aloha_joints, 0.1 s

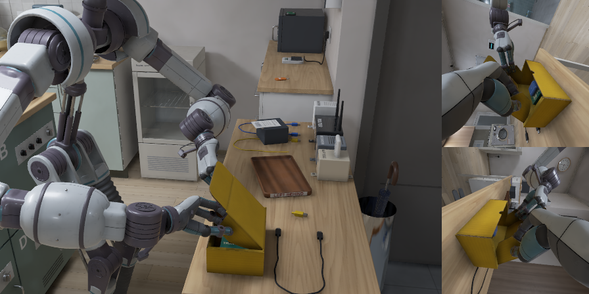R joints 16 66 -16 104 141 -40 -152, 629 -347 135, 82 34 -46, -29 94 18, 1, tips 20 45 152, 29 67 153, 6 67 153. L joints 62 25 -75 118 6 -53 1, 594 -184 136, 71 -7 -71, -12 97 -21, 6, tips 21 -42 153, 29 -68 154, 6 -68 152. Torso joints 516. Base. Camera 931 -1297 820, -29 86 -42, 95 31 0
[1.082, 0.430, -1.312, 2.067, 0.104, -0.933, 0.009, 0.05, 0.021, -0.042, 0.153, 0.029, -0.068, 0.154, 0.006, -0.068, 0.152, 0.287, 1.158, -0.276, 1.814, 2.460, -0.704, -2.645, 0.01, 0.020, 0.045, 0.152, 0.029, 0.067, 0.153, 0.006, 0.067, 0.153, 0.516, 0.000, 0.000, 0.000]

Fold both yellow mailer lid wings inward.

[1.057, 0.442, -1.293, 2.123, 0.076, -0.938, 0.036, 0.11, 0.022, -0.040, 0.152, 0.029, -0.072, 0.154, 0.006, -0.072, 0.153, 0.289, 1.157, -0.279, 1.814, 2.457, -0.706, -2.647, 0.00, 0.020, 0.055, 0.150, 0.030, 0.061, 0.153, 0.006, 0.066, 0.153, 0.516, 0.000, 0.000, 0.000]
